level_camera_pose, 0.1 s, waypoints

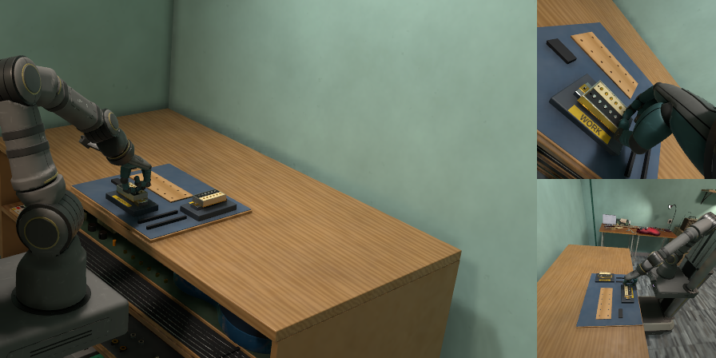R -234 790 1741, 0 100 0, 74 0 67, 0, tips 15 33 90, 16 45 92, 5 36 58. Base. Camera 843, 4 38 92, 100 -10 0
R442698685500600500574500567000t500500500i500500500m500500500 B500500500

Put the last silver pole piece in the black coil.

R441697685500600500574500568000t501501499i501499499
